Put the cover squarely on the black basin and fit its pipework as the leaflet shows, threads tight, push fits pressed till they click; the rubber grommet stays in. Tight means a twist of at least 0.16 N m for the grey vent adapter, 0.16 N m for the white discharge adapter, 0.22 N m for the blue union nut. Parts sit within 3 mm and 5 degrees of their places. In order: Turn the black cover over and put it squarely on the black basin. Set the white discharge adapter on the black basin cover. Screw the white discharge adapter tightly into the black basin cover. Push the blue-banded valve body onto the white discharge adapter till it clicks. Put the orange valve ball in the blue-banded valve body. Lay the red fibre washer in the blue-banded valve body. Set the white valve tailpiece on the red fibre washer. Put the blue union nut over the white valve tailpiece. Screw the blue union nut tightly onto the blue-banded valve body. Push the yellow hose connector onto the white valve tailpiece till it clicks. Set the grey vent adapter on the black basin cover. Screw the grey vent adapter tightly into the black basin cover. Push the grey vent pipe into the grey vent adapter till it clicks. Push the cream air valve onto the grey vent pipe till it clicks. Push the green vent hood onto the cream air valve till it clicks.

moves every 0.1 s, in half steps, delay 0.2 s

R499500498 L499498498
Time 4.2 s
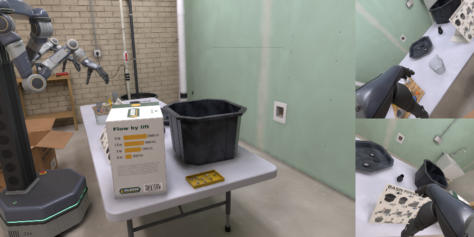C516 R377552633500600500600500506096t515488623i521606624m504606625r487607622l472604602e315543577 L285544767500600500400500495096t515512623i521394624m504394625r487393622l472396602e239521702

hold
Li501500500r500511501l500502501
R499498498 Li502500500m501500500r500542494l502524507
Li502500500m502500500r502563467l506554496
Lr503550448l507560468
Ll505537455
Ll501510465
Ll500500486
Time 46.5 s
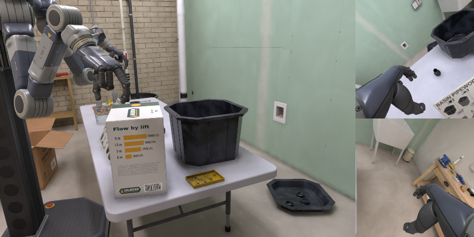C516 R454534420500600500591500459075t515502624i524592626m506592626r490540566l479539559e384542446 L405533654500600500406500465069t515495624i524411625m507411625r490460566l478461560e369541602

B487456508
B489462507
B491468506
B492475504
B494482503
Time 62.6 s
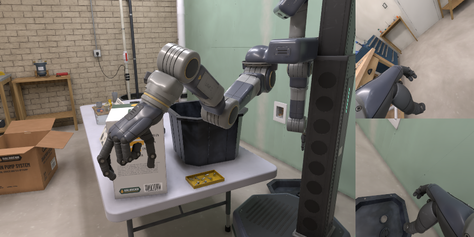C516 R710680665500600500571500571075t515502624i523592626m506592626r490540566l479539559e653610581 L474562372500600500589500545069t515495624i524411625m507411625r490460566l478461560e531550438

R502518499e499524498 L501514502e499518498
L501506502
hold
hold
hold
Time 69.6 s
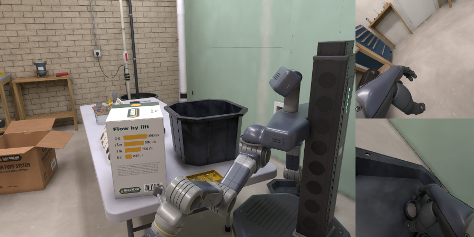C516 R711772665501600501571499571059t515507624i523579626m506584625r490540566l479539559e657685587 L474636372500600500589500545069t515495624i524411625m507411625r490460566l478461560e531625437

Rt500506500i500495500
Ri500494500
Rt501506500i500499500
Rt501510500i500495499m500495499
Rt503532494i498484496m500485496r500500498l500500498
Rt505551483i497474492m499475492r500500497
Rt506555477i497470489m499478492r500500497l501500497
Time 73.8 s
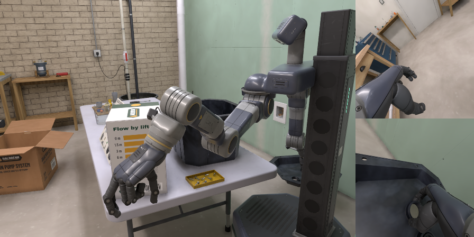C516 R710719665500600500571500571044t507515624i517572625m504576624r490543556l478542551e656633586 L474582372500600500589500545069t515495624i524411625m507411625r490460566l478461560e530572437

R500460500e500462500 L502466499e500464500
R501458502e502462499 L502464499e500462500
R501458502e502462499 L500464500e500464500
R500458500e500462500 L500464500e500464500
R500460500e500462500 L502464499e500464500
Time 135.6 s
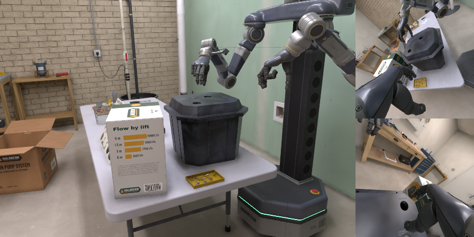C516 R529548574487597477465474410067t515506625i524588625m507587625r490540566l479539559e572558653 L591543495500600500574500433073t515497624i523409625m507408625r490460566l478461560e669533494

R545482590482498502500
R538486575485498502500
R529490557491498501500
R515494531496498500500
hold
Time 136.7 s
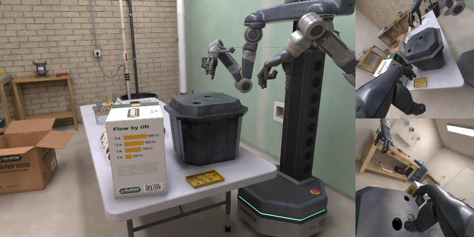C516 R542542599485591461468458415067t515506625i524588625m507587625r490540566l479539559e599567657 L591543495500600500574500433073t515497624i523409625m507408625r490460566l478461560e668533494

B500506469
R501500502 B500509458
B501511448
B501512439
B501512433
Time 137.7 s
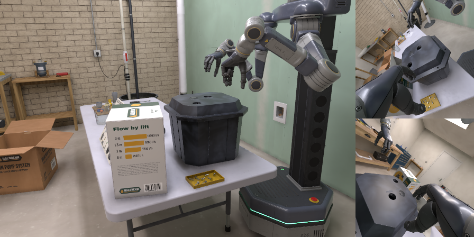C516 R547543630471591469439458433067t515506625i524588625m507587625r490540566l479539559e620567663 L554543516500600500544500410073t515497624i523409625m507408625r490460566l478461560e629533486

B500512439
B501510448
B501508458
B500506469
B500504481
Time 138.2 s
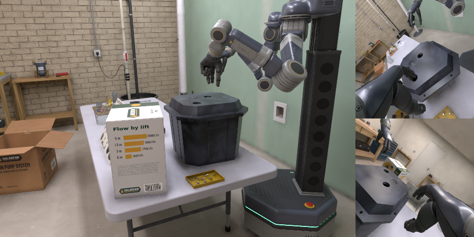C516 R556543648465591477425458449067t515506625i524588625m507587625r490540566l479539559e636567663 L537543534500600500522500402073t515497624i523409625m507408625r490460566l478461560e601533489

B500502492
B500506495
B500516489
B500528481
B500538474
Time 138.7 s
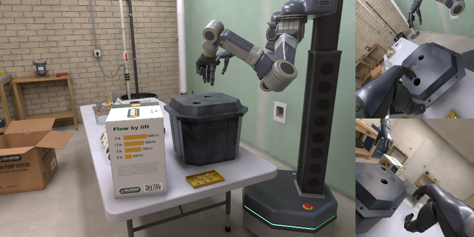C516 R559543651464591478422458454067t515506625i524588625m507587625r490540566l479539559e640567661 L533542539500600500516499401073t515497624i523409625m507408625r490460566l478461560e593533490

B501547468
R502498496500500500500 B501554462
R500500500 B502558459
R500500500 B502561457
B502563456
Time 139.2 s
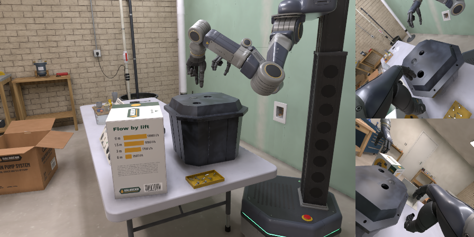C516 R560543638461591483417458463067t515506625i524588625m507587625r490540566l479539559e642567641 L521543530500600500505500400073t515497624i523409625m507408625r490460566l478461560e577533476

B502562456
B502559458
B501554462
B501548466
B501540472
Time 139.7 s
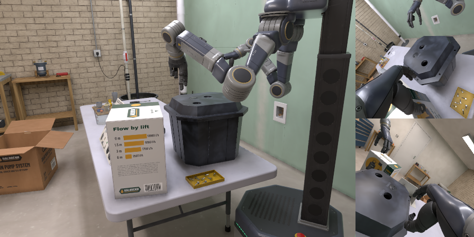C516 R558543620459591490412458477067t515506625i524588625m507587625r490540566l479539559e640567609 L502543520500600500488500401073t515497624i523409625m507408625r490460566l478461560e548533458

B500531478
B500521485
B500510493
B499505496
B497510491
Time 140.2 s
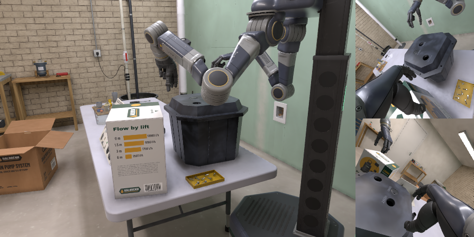C516 R556543611458591493411458485067t515506625i524588625m507587625r490540566l479539559e636567591 L491543516500600500479500402073t515497624i523409625m507408625r490460566l478461560e530533449

B495520483
B492531475
B490540467
B489548460
B488554456
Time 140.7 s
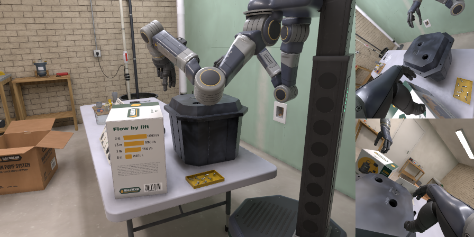C516 R559543606458591495410458491067t515506625i524588625m507587625r490540566l479539559e636567582 L488543515500600500473500404073t515497624i523409625m507408625r490460566l478461560e523533446

B487559452
B486562448
B486564446
B486564446
B486563448
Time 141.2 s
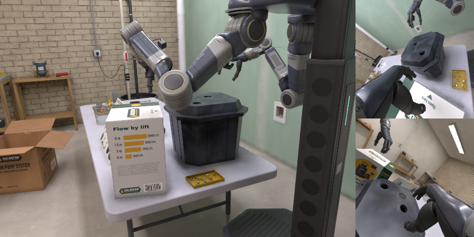C516 R561543586458591504410458508067t515506625i524588625m507587625r490540566l479539559e634567550 L475543510500600500456500410073t515497624i523409625m507408625r490460566l478461560e498533436

B487561450
B488556453
B488550458
B489543464
B492535470
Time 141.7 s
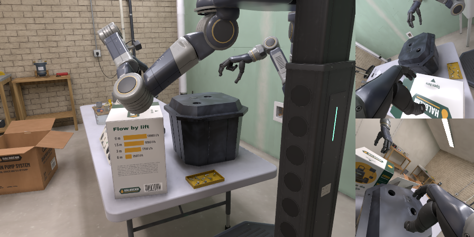C516 R560543565460591512413458525067t515506625i524588625m507587625r490540566l479539559e624567516 L460543507500600500439500420073t515497624i523409625m507408625r490460566l478461560e469533431

B494526478
B496517486
hold
hold
hold
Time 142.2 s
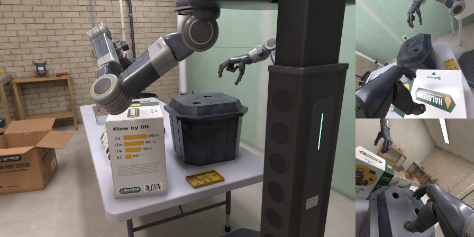C516 R558543556461591515415458533067t515506625i524588625m507587625r490540566l479539559e616567499 L454543507500600500433500426073t515497624i523409625m507408625r490460566l478461560e453533430

hold
hold
hold
hold
hold
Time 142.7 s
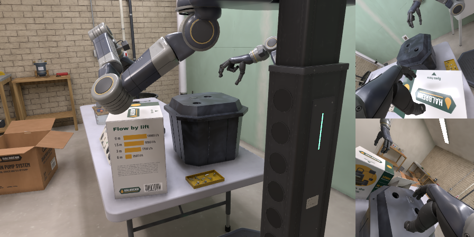C516 R558543557461591515415458532067t515506625i524588625m507587625r490540566l479539559e616567499 L454543508500600500433500426073t515497624i523409625m507408625r490460566l478461560e453533430

hold
hold
B499504497
B497508492
B495513487
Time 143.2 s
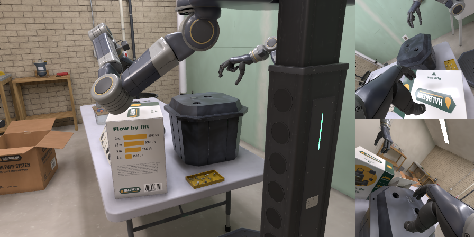C516 R558543557461591515415458533067t515506625i524588625m507587625r490540566l479539559e616567499 L454543508500600500433500426073t515497624i523409625m507408625r490460566l478461560e453533430

B493517483
B492522479
B491526475
B490530471
B488533468
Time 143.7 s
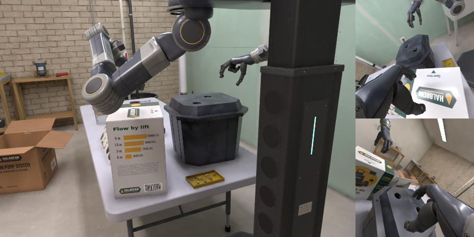C516 R559543550461591518418458538067t515506625i524588625m507587625r490540566l479539559e613567490 L451543508500600500428500430073t515497624i523409625m507408625r490460566l478461560e446533431

B487537464
B486542460
B485546456
B484548453
B483551450
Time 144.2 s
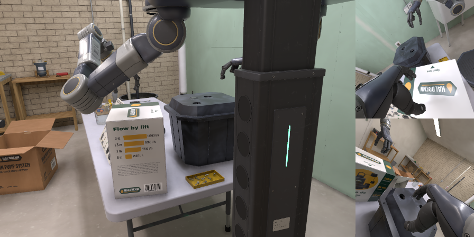C516 R557543536464591523424458549067t515506625i524588625m507587625r490540566l479539559e603567470 L445543509500600500419500441073t515497624i523409625m507408625r490460566l478461560e430533433

B482555448
B481557445
B481560443
B480562440
B479564438
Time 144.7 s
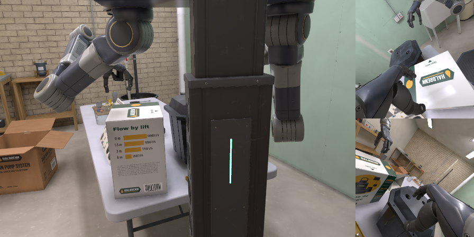C516 R551543517470591530435458563067t515506625i524588625m507587625r490540566l479539559e584567443 L436543513500600500409500459073t515497624i523409625m507408625r490460566l478461560e407533441

B479565437
B479567436
B479569435
B478569434
B478570433
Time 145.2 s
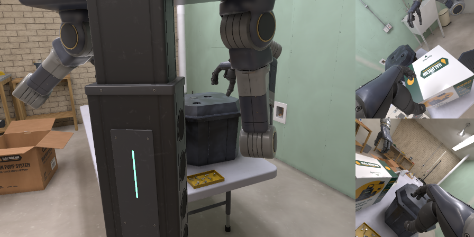C516 R539543495478591536452458577067t515506625i524588625m507587625r490540566l479539559e554567417 L427543519500600500402500482073t515497624i523409625m507408625r490460566l478461560e381533457

B478570433
B478570433
B479569433
B479569434
B479568435
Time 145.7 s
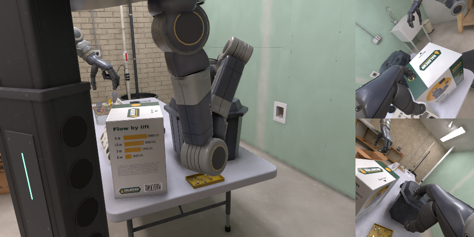C516 R521543477488591541474458587067t515506625i524588625m507587625r490540566l479539559e515567397 L418543529500600500400500508073t515497624i523409625m507408625r490460566l478461560e358533480

B479567436
B479565437
B479563439
B480561441
B481559443
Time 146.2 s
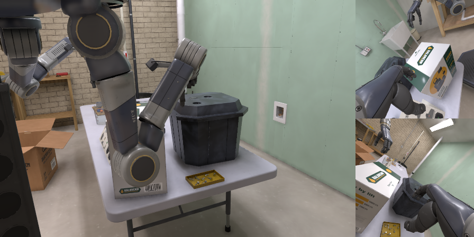C516 R499543464498591542496458591067t515506625i524588625m507587625r490540566l479539559e473567388 L413543540500600500405500532073t515497624i523409625m507408625r490460566l478461560e343533508

B482556446
B483553449
B483550452
B484547454
B485544457
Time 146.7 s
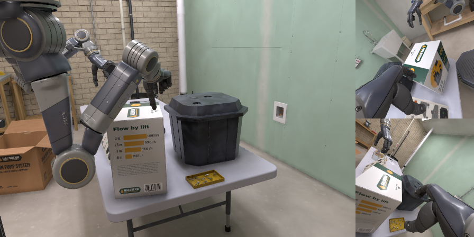C516 R479543457507591542515458589067t515506625i524588625m507587625r490540566l479539559e437567388 L411543550500600500414500552073t515497624i523409625m507408625r490460566l478461560e336533533

B486540461
B487536465
B489532469
B490529473
B492524477
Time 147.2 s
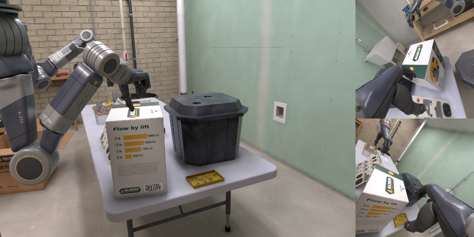C516 R464543455514591540529458586067t515506625i524588625m507587625r490540566l479539559e411567394 L411543557500600500423500564073t515497624i523409625m507408625r490460566l478461560e334533553

B493520481
B494515485
B496511489
B498507493
hold
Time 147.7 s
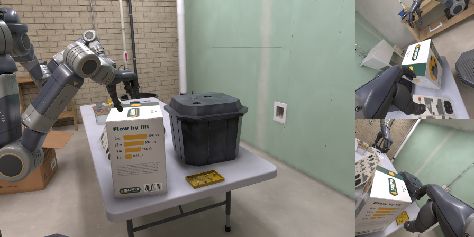C516 R456543455517591539535458583067t515506625i524588625m507587625r490540566l479539559e397567399 L411543561500600500428500570073t515497624i523409625m507408625r490460566l478461560e334533564

B501505499
B502512498
B504521496
B506529494
B508536492
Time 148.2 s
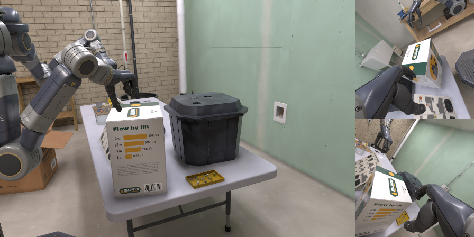C516 R456543457517591539537457583067t515506625i524588625m507587625r490540566l479539559e395567401 L411542563500600500429499571073t515497624i523409625m507408625r490460566l478461560e334533568

B509543491
B510549490
B512554489
B513558488
B514562487
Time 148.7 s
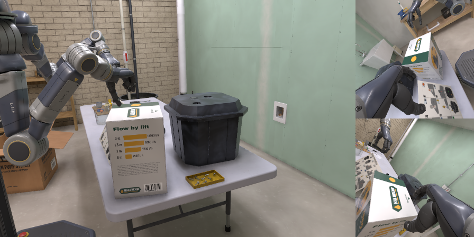C516 R451543477518591538539458582067t515506625i524588625m507587625r490540566l479539559e389567421 L411543585500600500432500573073t515497624i523409625m507408625r490460566l478461560e334533589

B514564486
B514566486
B514566486
B515566487
B514564487
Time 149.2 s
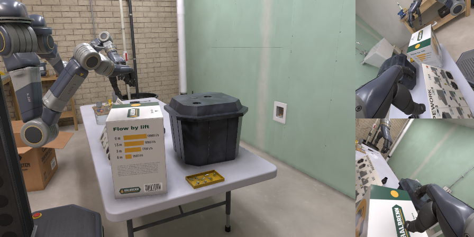C516 R446543507520591537543458580067t515506625i524588625m507587625r490540566l479539559e382567454 L412543617500600500436500577073t515497624i523409625m507408625r490460566l478461560e335533625

B513562487
B513558488
B512554489
B510549490
B509543491
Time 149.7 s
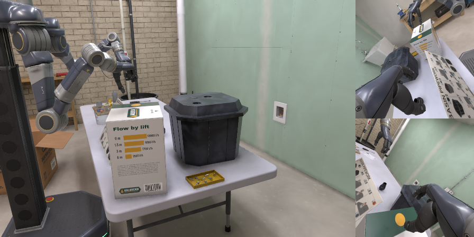C516 R443543538522591536547458577067t515506625i524588625m507587625r490540566l479539559e376567488 L414543649500600500439500580073t515497624i523409625m507408625r490460566l478461560e338533661

B508536492
B506528494
B504520496
B503513497
hold
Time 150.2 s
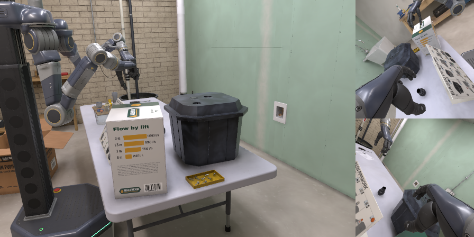C516 R442543555523591535550458576067t515506625i524588625m507587625r490540566l479539559e373567509 L416543667500600500442500581073t515497624i523409625m507408625r490460566l478461560e341533683

hold
hold
hold
hold
hold
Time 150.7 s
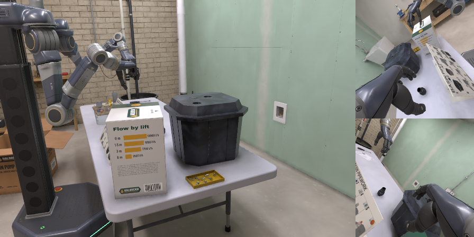C516 R442543556523591535550458576067t515506625i524588625m507587625r490540566l479539559e373567512 L417543668500600500442500582073t515497624i523409625m507408625r490460566l478461560e341533687

hold
hold
hold
L488508515500490500500e478498502
L479518535500480500500e453496501
L472524549500472500500e445506492
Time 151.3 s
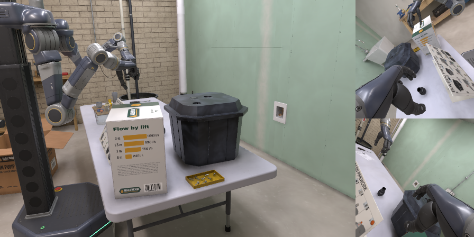C516 R442543557523591535550458576067t515506625i524588625m507587625r490540566l479539559e373567512 L417543669500600500442500582073t515497624i523409625m507408625r490460566l478461560e341533687

L464528556500466500500e448520481
L464532559500464500500e451526475
L465532560502464499500e455522474
L467530559502464499500e466526472
L465530558500464500500e476530470
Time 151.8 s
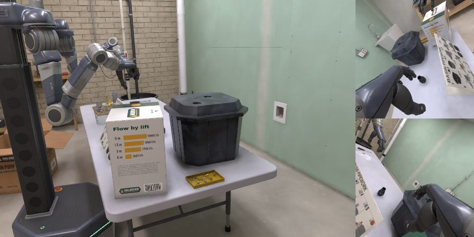C516 R442543557523591535550458576067t515506625i524588625m507587625r490540566l479539559e373567512 L409550682500600499422500563073t515497624i523409625m507408625r490460566l478461560e327537683

L467528556500464500500
L468528554501464502500
L468528554501464502500
L469528553502464499500
L470526550502464499500e496524472
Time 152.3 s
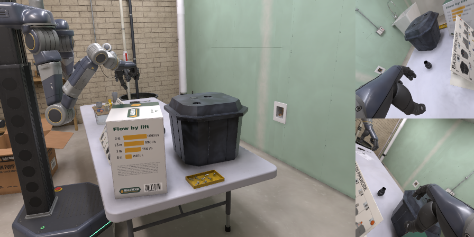C516 R442543557523591535550458576067t515506625i524588625m507587625r490540566l479539559e373567512 L400559699500600499405500532073t515497624i523409625m507408625r490460566l478461560e319544675

L472524549501466502500e513532468
L472524546501466502500e525534468
L474524545502464499500e526534467
L473522543502464499500e528530470
L473522543501464502500e529524475
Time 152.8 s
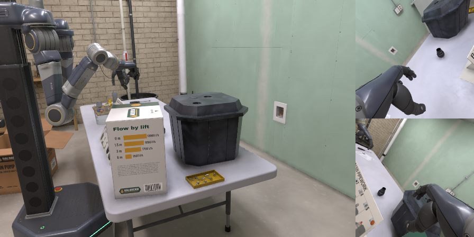C516 R442543557523591535550458576067t515506625i524588625m507587625r490540566l479539559e373567512 L392567713500600499400500499073t515497624i523409625m507408625r490460566l478461560e320551667

L475522542501464502500e520518480
L475520539500464500500e515514483
L475520539502464499500e516512485
L476520541503464501500e511510488
L475522539501464502500
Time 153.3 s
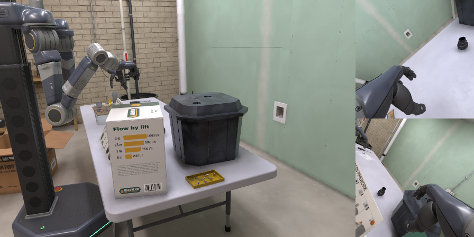C516 R442543557523591535550458576067t515506625i524588625m507587625r490540566l479539559e373567512 L385573726500600499407500464073t515497624i523409625m507408625r490460566l478461560e327557660

L475522539500464500500
L477526538502464499500
L479532535503464501500
L484540527501464502500
L486548523500466500500
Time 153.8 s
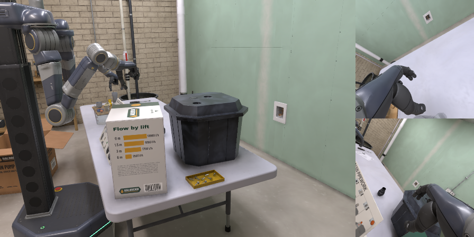C516 R442543557523591535550458576067t515506625i524588625m507587625r490540566l479539559e373567512 L378580738500600499425500434073t515497624i523409625m507408625r490460566l478461560e329559658

L489558516502466499500
L492566510503464501500
L494570506501466502500
L497566502500470500500
L497548499502480499500
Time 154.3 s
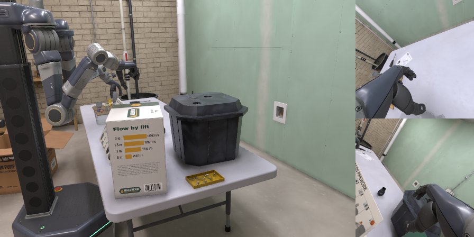C516 R442543557523591535550458576067t515506625i524588625m507587625r490540566l479539559e373567512 L375596744500600500452500413073t515497624i523409625m507408625r490460566l478461560e332562652

L499530498503488501500
L499512498
L501502497500498500500
hold
L499498498
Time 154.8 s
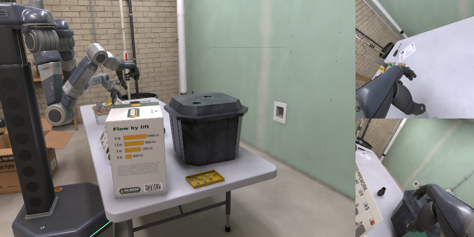C516 R442543557523591535550458576067t515506625i524588625m507587625r490540566l479539559e373567512 L375607744500600500467500405073t515497624i523409625m507408625r490460566l478461560e334564649

hold
B501505501
B503513503
B506523505
B508532507
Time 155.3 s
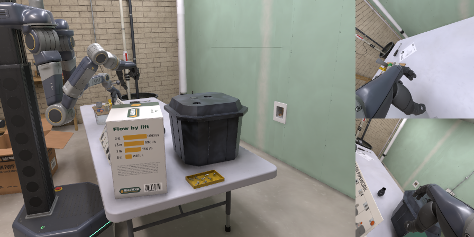C516 R442543558523591536550457576067t515506625i524588625m507587625r490540566l479539559e373567513 L374607745500600500468500405073t515497624i523409625m507408625r490460566l478461560e334564650

B509540508
B511547510
B512553511
B513558512
B514562513
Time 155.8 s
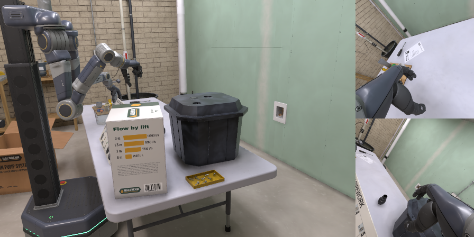C516 R442543583522591536547458577067t515506625i524588625m507587625r490540566l479539559e375567533 L369607768500600500471500404073t515497624i523409625m507408625r490460566l478461560e332564669

B515564514
B515565514
B515565514
B514564514
B513561513
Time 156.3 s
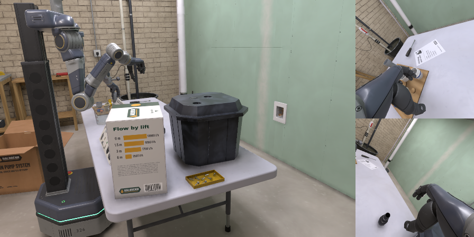C516 R441543625520591537543458580067t515506625i524588625m507587625r490540566l479539559e376567571 L358608806500600500476500403073t515497624i523409625m507408625r490460566l478461560e326564704

B513556512
B512550511
B510544509
B508537507
B507528506
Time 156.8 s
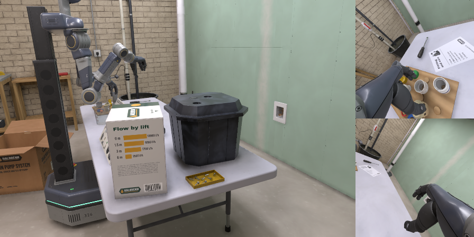C516 R437543663518591538539458582067t515506625i524588625m507587625r490540566l479539559e375567607 L346608840500600500480500402073t515497624i523409625m507408625r490460566l478461560e319564737

B505519504
B502510502
hold
hold
hold
